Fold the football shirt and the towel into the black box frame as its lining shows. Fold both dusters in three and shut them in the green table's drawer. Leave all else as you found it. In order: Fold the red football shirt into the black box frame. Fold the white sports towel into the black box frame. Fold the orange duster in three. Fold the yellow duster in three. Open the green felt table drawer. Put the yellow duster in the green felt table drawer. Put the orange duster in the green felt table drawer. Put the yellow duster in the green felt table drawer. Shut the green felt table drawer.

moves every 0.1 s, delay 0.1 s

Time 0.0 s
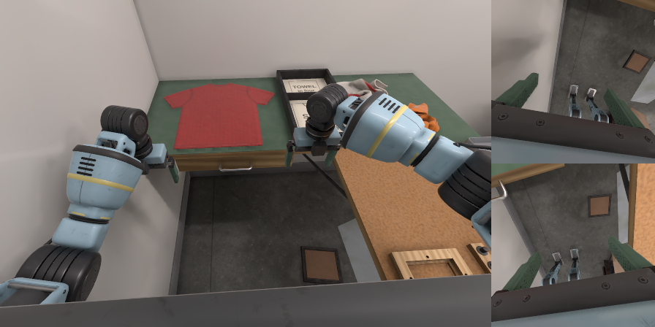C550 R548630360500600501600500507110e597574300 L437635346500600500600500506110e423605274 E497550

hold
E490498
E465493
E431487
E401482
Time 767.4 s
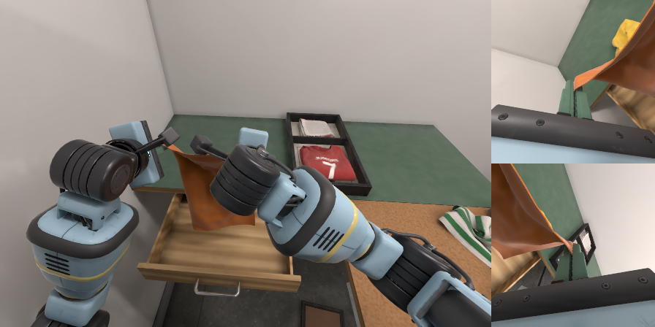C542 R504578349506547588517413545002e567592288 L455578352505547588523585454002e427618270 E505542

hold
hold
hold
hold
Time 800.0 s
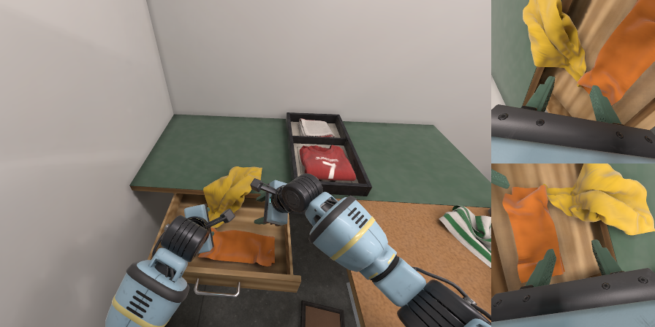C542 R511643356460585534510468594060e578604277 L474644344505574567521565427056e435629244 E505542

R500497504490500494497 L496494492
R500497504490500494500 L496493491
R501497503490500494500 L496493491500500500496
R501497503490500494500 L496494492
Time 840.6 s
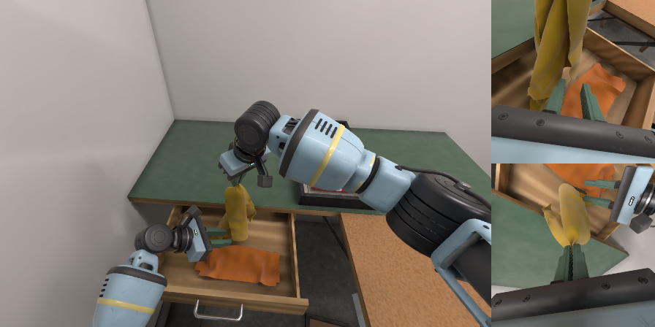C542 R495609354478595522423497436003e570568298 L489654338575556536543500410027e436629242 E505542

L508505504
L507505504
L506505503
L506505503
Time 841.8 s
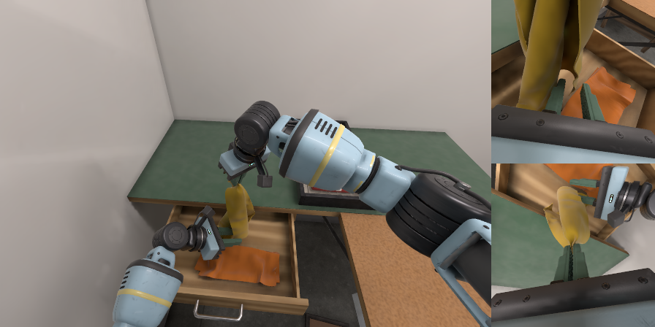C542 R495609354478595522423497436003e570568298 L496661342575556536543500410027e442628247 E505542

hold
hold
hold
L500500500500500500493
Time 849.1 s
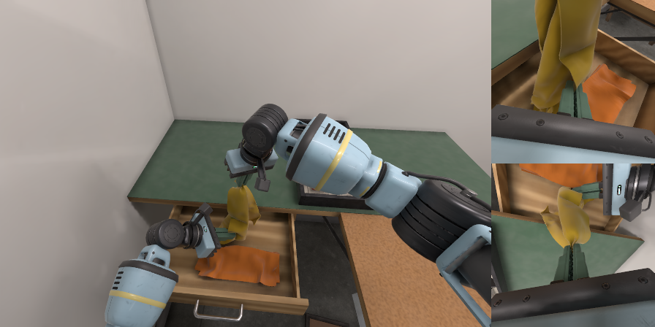C542 R499611354477595523408487462003e574571297 L492655342570561538542508410002e438628245 E505542

R507502501498514504500 L493492500503500503500
R507503500497514504500 L493491500502500503500
R507503500497513503500 L493491500502500504500
R507502501497513503500 L494491500502500504500
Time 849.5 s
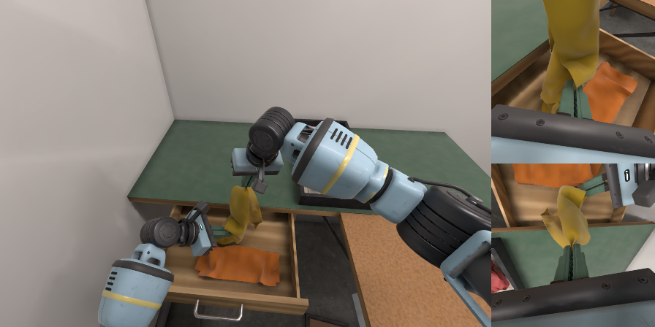C542 R502612355477594524403481482003e576573296 L489652341567563540542513410002e436628245 E505542

R507502501497514503500 L494492499502501504500
R507502500498514503500 L493492499502501504500
R506503500498514503500 L493491500503500504500
R507504500497513504500 L494490501503500505500
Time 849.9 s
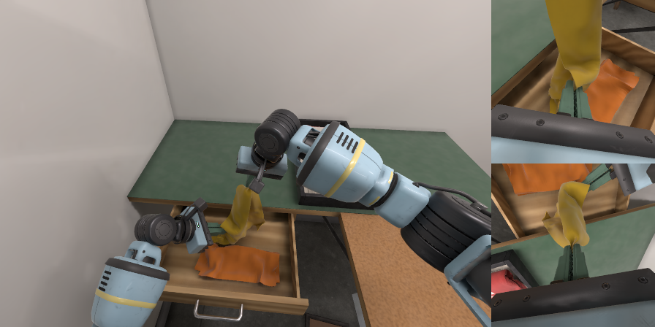C542 R505613355478594526403476504003e578575295 L486648341563565542540519410002e434628245 E505542

R507504500497513504500 L494489502504500507500
R507505500498514504500e507503497 L494487503505500508500e500499503
R507505499498514503500 L494487502505500508500
R508505500497513504500 L495487502504501508500
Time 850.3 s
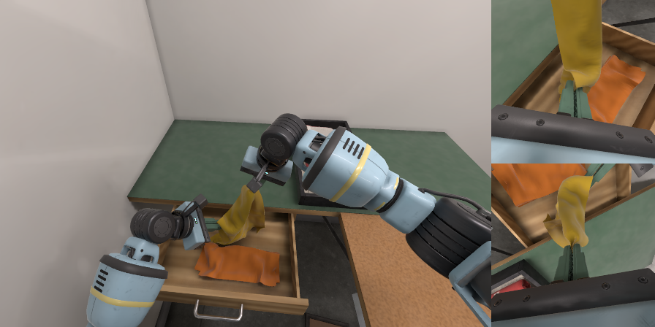C542 R508615355478594527407471524003e581577294 L483643342555569546537529412002e433628246 E505542

R507505500497513504500 L495488503504501508500
R507505500497514504500 L494488503505500508500
R507506499497514503500 L494488503505500507500
R507505500498513503500 L495487502504501507500
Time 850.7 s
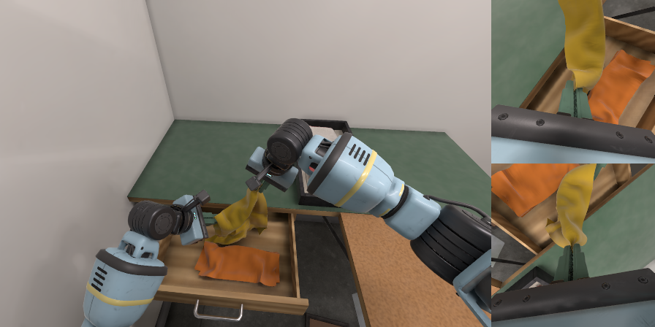C542 R511618355478594527416467544003e583580292 L481637343547572551533539414002e431627248 E505542

R507505500498513504500 L495487503504501508500
R508506500497514504500 L494488503504500508500
R508505500497514504500 L494488502505500508500
R507504499498513504500 L494487502505500508500
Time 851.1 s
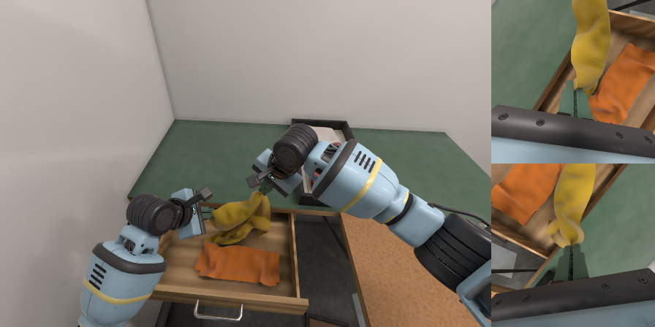C542 R515620355478593528429465561003e585583290 L478632344539574555527548416002e429626251 E505542

R506505499498513503500 L495487503504500508500
R506506500498513504500 L497488503504501507500
R505506500498513504500 L498489502505501507500
R504506499498514504500 L499490502505500508500
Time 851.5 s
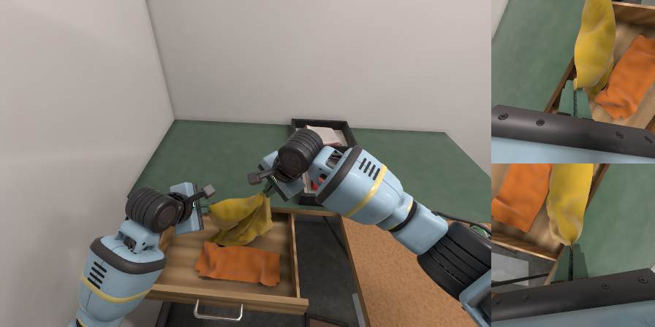C542 R517622355478593530445463575003e587586288 L477627345531574560520556420002e428625254 E505542

R504505498498514504500 L499489502504500508500
R504506499498513505500 L499489502504501508500e503498507
R504506499498513505500 L499489502505501508500
R504506499498513504500 L500489502505500508500
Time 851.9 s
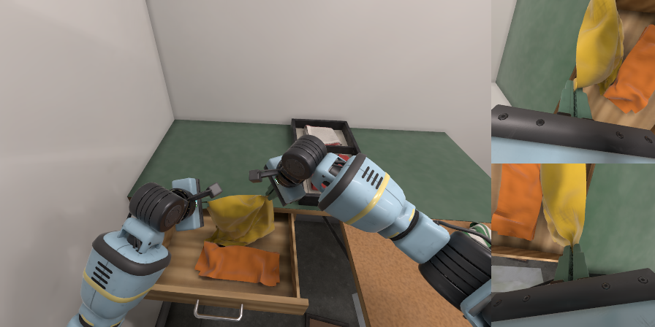C542 R519625354477592531464462585003e588590286 L476622346522573564512564424002e429624257 E505542

R504505499498513504500 L498489502504500507500
R504505499498513504500 L499489503504500507500
R505506499498514504500 L499490503504500508500
R505506499498514505500 L499490502505501508500
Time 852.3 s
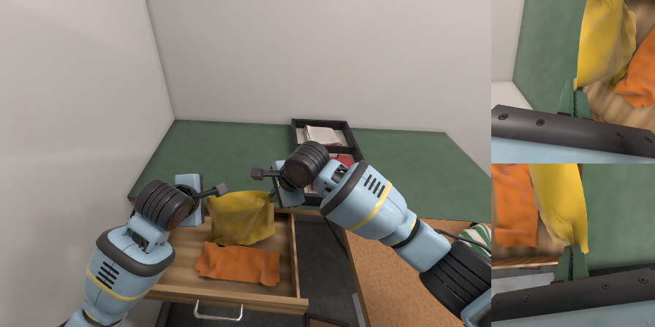C542 R521627354478592533485463592003e588593283 L476617347514571569505569428002e429623260 E505542

R504506499498513505500 L499489502505501508500
R504506499499513504500 L499489502504500508500
R504505499499512504500 L498490502504500507500
R503504499499508502500 L499494501
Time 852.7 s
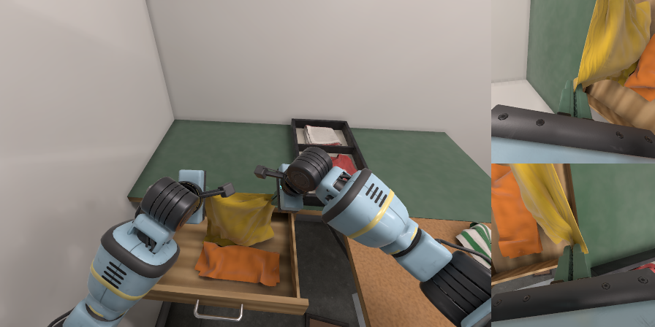C542 R523630353478591535505465594003e589596281 L475612348506568573496574433002e428621264 E505542

hold
hold
hold
hold
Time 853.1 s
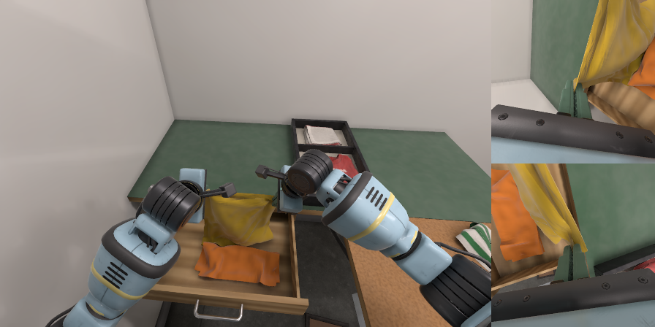C542 R523630353479591535507465594003e588596281 L475612348506567574495574433002e428621264 E505542

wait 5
R496504500501499501500 L500498500501501502500
R491507500501498502500 L500497499501502502500
R489508499501497502500 L500497499501502502500
R489508500502497502500 L500497499501502503500
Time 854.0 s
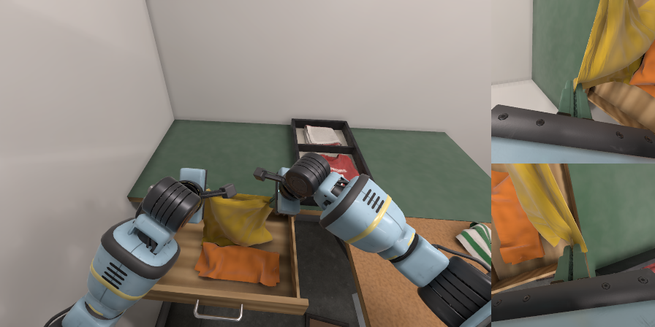C542 R520632353476590536506464593003e587598280 L475611348506566575492575434002e427621264 E505542

R490508500502497503500 L501497500501503503500
R489508500502497503500 L501497500500503502500
R489508499502497503500 L501498499500502502500
R489508499501496502500 L500498499501502503500
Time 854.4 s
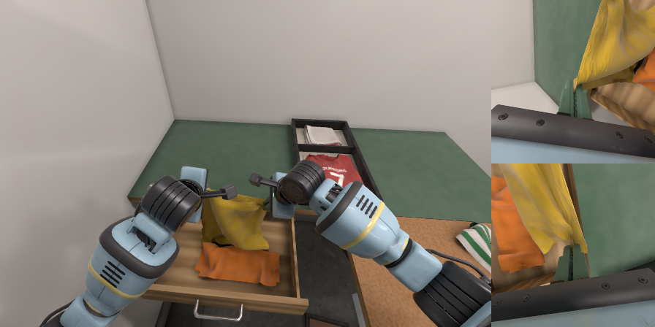C542 R515636353471588537503462592003e586600279 L476610348506566575487575435002e426620266 E505542

R490508500501496502500 L500497499501503503500
R490508500502497503500 L501497500501503503500
R490508500502497503500 L501498500501502502500
R490508500502497502500 L500497500501502502500
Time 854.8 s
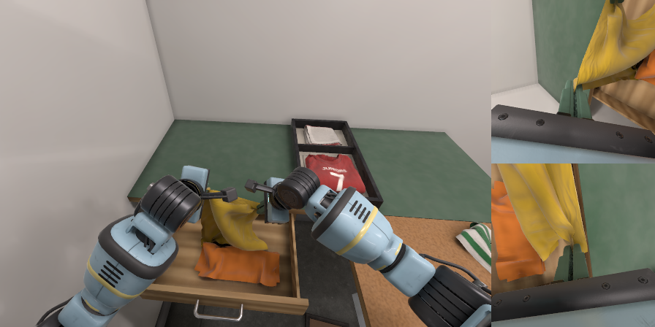C542 R511639353465586537499460592003e584602278 L476609347506565575481575437002e425619266 E505542

R489508500502497502500 L500497499501502503500
R489508499501497502500 L501497499501502503500
R490508500501497503500 L501497499501502503500
R491507500502497502510 L500498500501502502500
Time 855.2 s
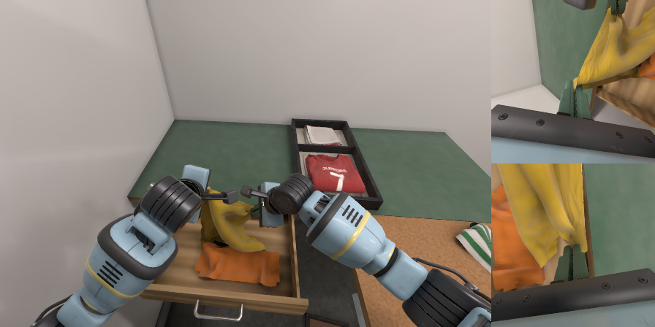C542 R506643353461584537496458591003e582603277 L476608347506564576476575438002e424619267 E505542

R494505500501498501507 L500499500500502501500
hold
hold
hold
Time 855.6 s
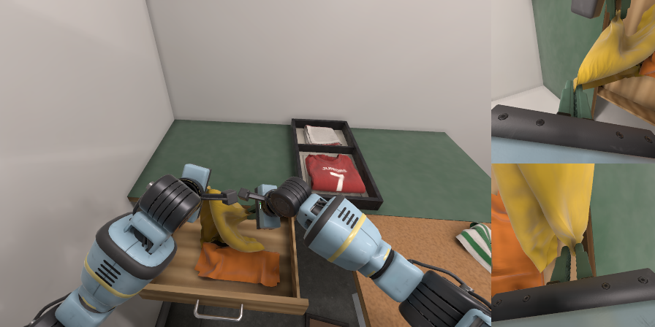C542 R505644353459583537495457590010e581604277 L476607347506564576474575439002e424618268 E505542

hold
hold
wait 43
R500500500500500500510
hold
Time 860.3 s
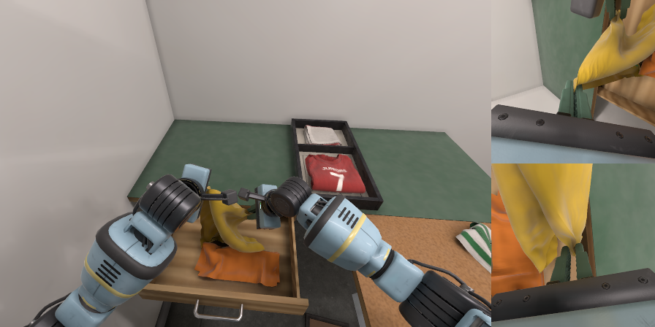C542 R505644353459583537495457590014e581604277 L476607347506565576474575439002e424618268 E505542

hold
hold
hold
hold
